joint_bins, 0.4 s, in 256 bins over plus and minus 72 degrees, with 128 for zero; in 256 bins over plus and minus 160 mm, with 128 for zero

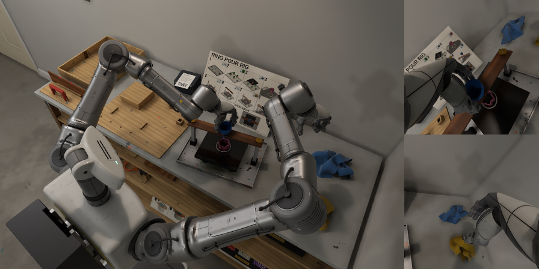R joints 129 72 -114 101 88 -76 83, 692 -354 1202, 0 0 -100, 83 -56 0, 46, tips 14 20 134, 25 82 136, 7 82 135, -11 44 71. L joints 119 41 -103 112 79 -56 91, 627 -46 1054, -7 -2 -100, -98 19 7, 63, tips 12 -11 134, 25 -90 136, 7 -90 135, -11 -45 64. Torso joints 646. Base. Camera -76 -501 2002, 49 41 -77, 63 -77 0

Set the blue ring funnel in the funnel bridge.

128 128 128 128 128 128 128 112 128 128 128 128 128 128 128 128 128 128 128 128 128 128 128 128 129 128 128 157 128 127 128 128 128 128 128 128 128 128 128 131 128 128 128 128
